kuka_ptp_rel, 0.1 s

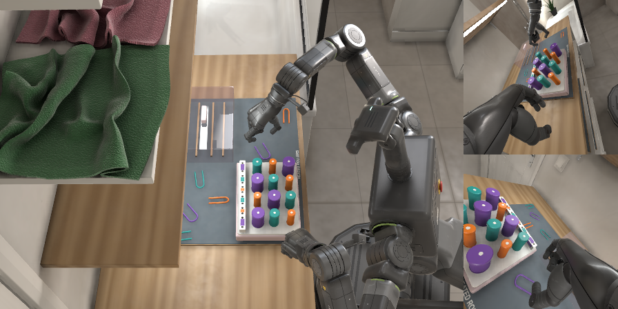R joints 141 41 -90 103 -74 69 -153, 527 -71 962, -4 5 -100, 76 65 0, 32, tips 16 14 109, 16 79 109, 6 44 74, -10 40 66, -21 40 60. L joints 137 83 -58 119 125 -98 6, 343 303 1003, 2 0 -100, -69 72 -2, 36, tips 15 -21 124, 24 -72 125, 6 -72 126, -10 -40 66, -21 -39 59. Torso joints 85. Base. Camera 345 879 2328, 16 -53 -83, -97 -24 -3

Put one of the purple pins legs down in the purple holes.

R: PTP_REL {A1 -1.08, A2 1.31, A3 -0.58, A4 1.59, A5 -1.48, A6 -1.07, A7 0.90}
R: GRIP(29.2)
R: SET_thumb({thumb_x 0.6, thumb_y 4.7, thumb_z -1.3})
R: SET_index({index_x 0.3, index_y -4.2, index_z -3.0})
R: SET_middle({middle_x 0.0, middle_y 0.0, middle_z -1.1})
R: SET_ring({ring_x 0.9, ring_y 0.4, ring_z -0.9})
R: SET_little({little_x -0.2, little_y 0.0, little_z -1.1})
L: GRIP(36.0)
